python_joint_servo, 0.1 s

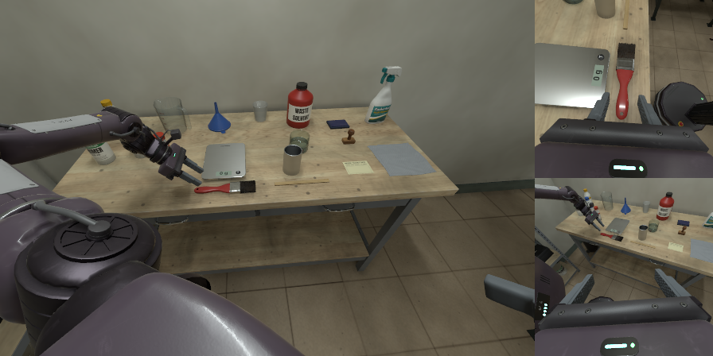R joints 82 72 -32 139 -66 34 -71, 347 -81 399, 25 76 -60, 95 -30 1, 110. L joints 63 107 -88 86 -44 44 -143, 365 568 79, 46 -45 -77, -70 -71 0, 50. Torso joints 782. Camera 116 54 595, 54 45 -71, 64 -77 0
right.servo_j([1.431, 1.260, -0.553, 2.420, -1.144, 0.587, -1.244])
right.gripper.move(0.110)
left.servo_j([1.104, 1.869, -1.532, 1.493, -0.770, 0.770, -2.502])
left.gripper.move(0.050)
torso.move(0.782)

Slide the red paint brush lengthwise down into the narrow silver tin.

right.servo_j([1.431, 1.260, -0.554, 2.419, -1.145, 0.586, -1.245])
left.servo_j([1.107, 1.855, -1.554, 1.493, -0.741, 0.760, -2.488])
